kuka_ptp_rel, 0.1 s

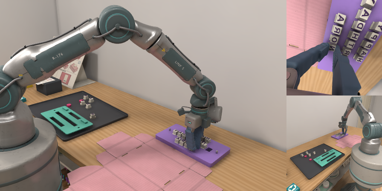R joints 26 56 76 0 49 56, 629 -289 796, -1 0 -100, 99 15 -1, 16. Torso joints 145. Base. Camera -66 -869 1371, 55 74 -38, 81 -59 2

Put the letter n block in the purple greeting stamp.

PTP_REL {A1 -0.07, A2 -0.02, A3 0.07, A4 -0.29, A5 -0.13, A6 0.27}
GRIP(25.7)
